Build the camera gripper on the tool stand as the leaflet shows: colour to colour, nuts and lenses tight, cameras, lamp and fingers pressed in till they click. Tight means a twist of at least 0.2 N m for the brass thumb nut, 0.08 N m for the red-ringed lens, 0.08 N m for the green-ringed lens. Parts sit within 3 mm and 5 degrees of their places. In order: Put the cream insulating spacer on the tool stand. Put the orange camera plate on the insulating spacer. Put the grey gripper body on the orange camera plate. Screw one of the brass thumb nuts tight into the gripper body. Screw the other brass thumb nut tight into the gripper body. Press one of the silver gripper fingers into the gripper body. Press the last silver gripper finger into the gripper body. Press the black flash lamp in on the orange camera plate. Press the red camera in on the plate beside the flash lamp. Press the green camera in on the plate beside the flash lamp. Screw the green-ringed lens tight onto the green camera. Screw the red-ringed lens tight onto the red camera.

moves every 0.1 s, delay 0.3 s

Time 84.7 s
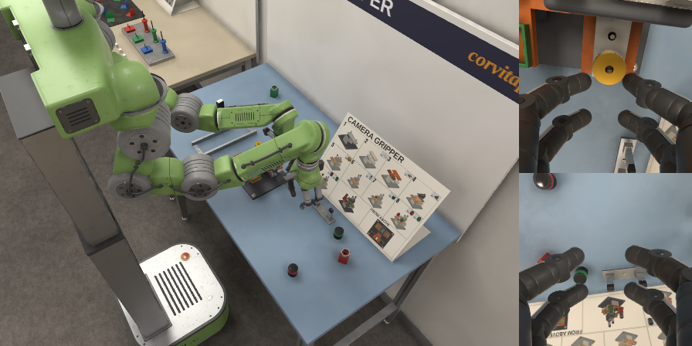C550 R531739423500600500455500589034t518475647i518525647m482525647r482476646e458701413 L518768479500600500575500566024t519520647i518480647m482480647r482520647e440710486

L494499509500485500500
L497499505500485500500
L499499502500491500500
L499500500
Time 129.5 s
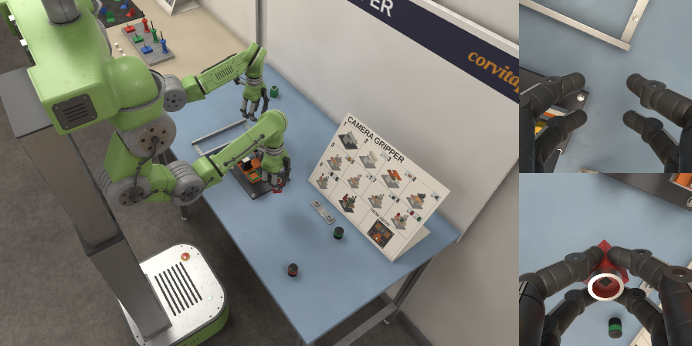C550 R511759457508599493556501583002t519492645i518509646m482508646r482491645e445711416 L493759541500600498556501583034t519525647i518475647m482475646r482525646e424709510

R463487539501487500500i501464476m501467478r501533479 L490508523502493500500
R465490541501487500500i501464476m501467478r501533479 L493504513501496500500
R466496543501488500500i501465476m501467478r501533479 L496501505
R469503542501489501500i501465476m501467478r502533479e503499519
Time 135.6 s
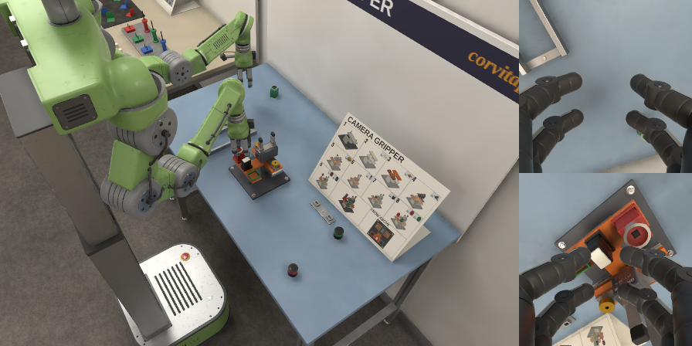C550 R485751484509600502503498600024t518481646i518520647m482518646r482481646e441709420 L482753586500600500486500599040t519528646i518472647m482472646r482528646e426701533

R540486472498483502500e519495508
R541486476498483502500e523494510
R537487480499485502500e524491510
R530490484499488502500e522491508
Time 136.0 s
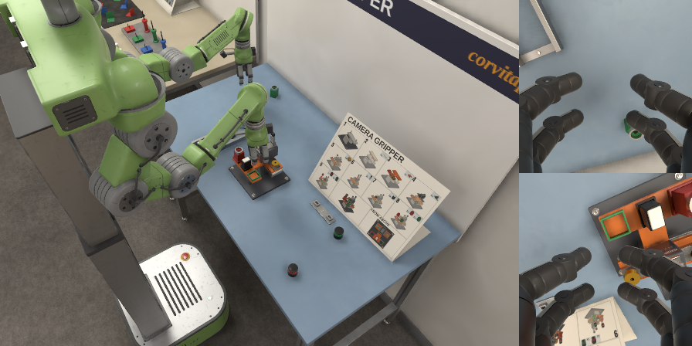C550 R499745470504600501477500597022t518481647i518519646m482519646r482481646e442704417 L482752588500600500481500598040t519528646i518472647m482472646r482528646e427699535

R521492489499492501500e517492506
R512495493499495500500e510494504 Le501499501
R504498496
hold
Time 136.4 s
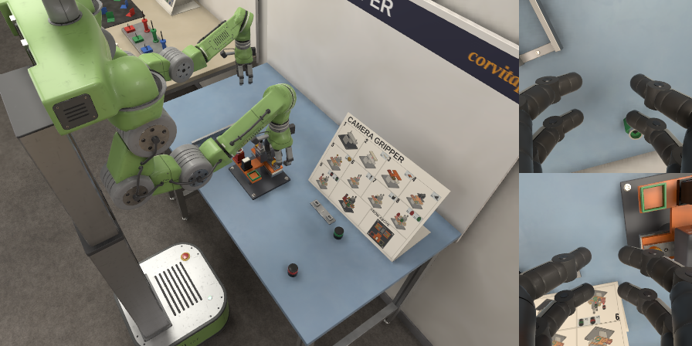C550 R514740463500600500458500591022t518481647i518519646m482519646r482481646e451700421 L482752588500600500481500598040t519528646i518472647m482472646r482528646e426699535

R499499500
hold
hold
B506500500
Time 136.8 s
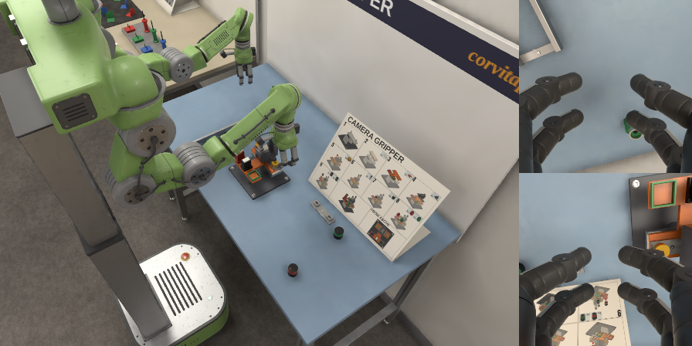C550 R516739461500600500455500589022t518481647i518519646m482519646r482481646e454699421 L482752588500600500482500598040t519528646i518472647m482472646r482528646e426699535

B515501500
B526501500
B535502500
B542502500
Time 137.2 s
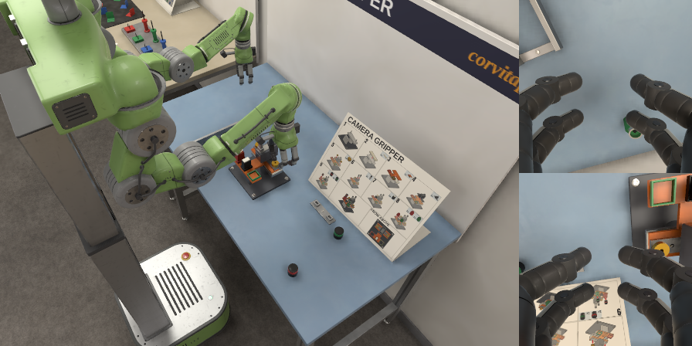C550 R518738463501600500455500589022t518481647i518519646m482519646r482481646e456699423 L483751589500600500481500598040t519528646i518472647m482472646r482528646e429699537

B545503499
B546502499
B543502500
B537502500
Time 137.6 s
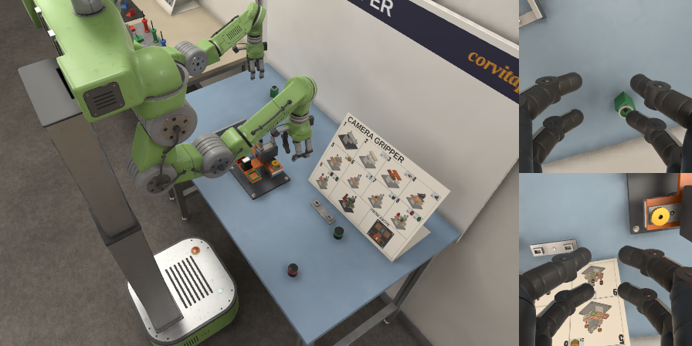C550 R530739472500600500455500589022t518481647i518519646m482519646r482481646e466699430 L496752598500600500482500598040t519528646i518472647m482472646r482528646e438699544

B530502500
B521501500
B510500500
hold
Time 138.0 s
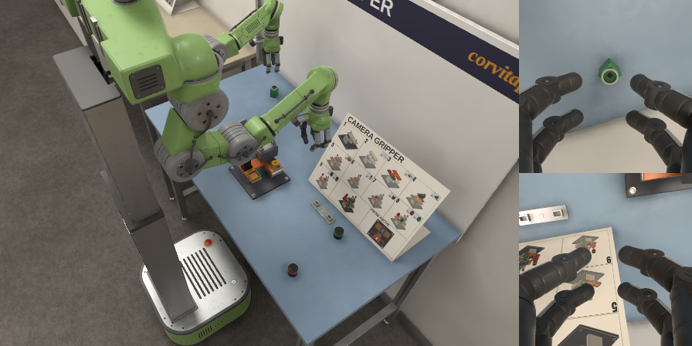C550 R546739483500600499455500589022t518481647i518519646m482519646r482481646e483699442 L512752609499600500482500598040t519528646i518472647m482472646r482528646e455699556

hold
hold
hold
hold
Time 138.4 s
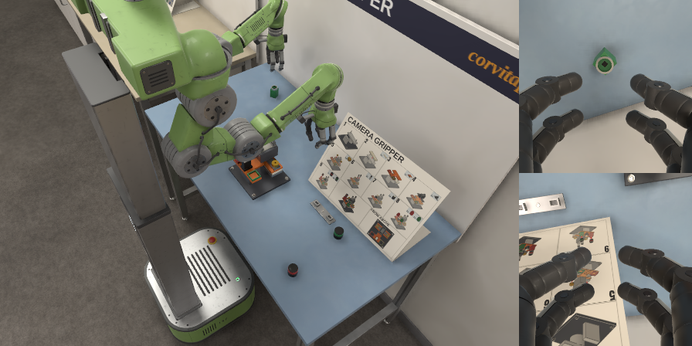C550 R548739484500600500455501589022t518481647i518519646m482519646r482481646e485699444 L514752611500600500482500598040t519528646i518472647m482472646r482528646e457699557

hold
R500504500e501504500 L500503500e500503500
R498510498e500511500 L498509498e500510500
R497517498e501518500 L497517498e500517500
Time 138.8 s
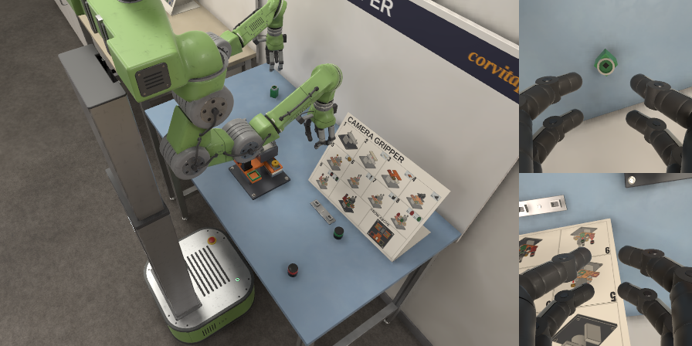C550 R547739484500600500455500589022t518481647i518519646m482519646r482481646e485699444 L513752610500600500482500598040t519528646i518472647m482472646r482528646e458699558

R498523498e501523501 L498523498e501521501
R499526499e501525501 L499525499e501523501
R500525500e502524501 L500524500e501523501
R500522500e502523501 L500522500e501522501
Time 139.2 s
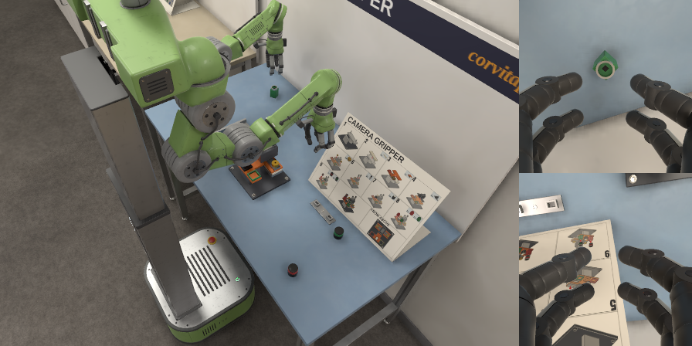C550 R547745484500600500455500589022t518481647i518519646m482519646r482481646e485703444 L513758610500600500482500598040t519528646i518472647m482472646r482528646e458703557

R500520499e501522501 L499520499e501521501
R499515498e502518501 L499515499e501519501
R499507498 L499507499e503512501
Le501504502
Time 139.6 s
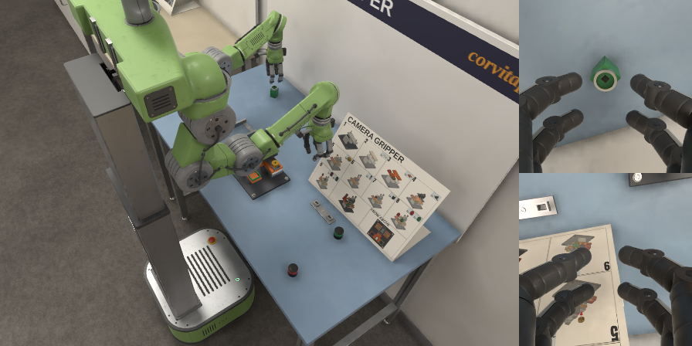C550 R547756484500600500455500589022t518481647i518519646m482519646r482481646e485714444 L514769610500600500482500598040t519528646i518472647m482472646r482528646e458713558

hold
hold
hold
R499500500 L499500499501498497500
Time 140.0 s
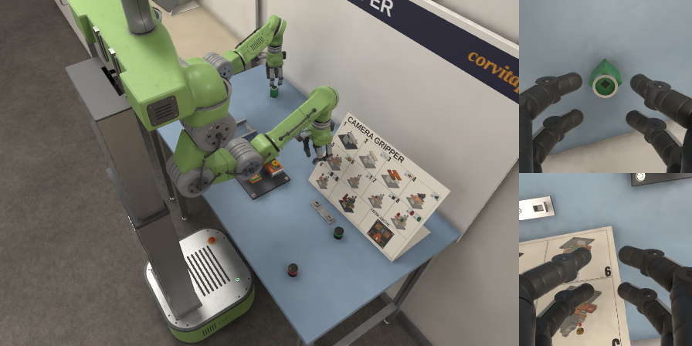C550 R547759484500600500455500589022t518481647i518519646m482519646r482481646e485719444 L514771610500600500482500598040t519528646i518472647m482472646r482528646e458719558

L498500499502496494500
L497503498502494491500
L498506498502494490500
L498509499502496492500
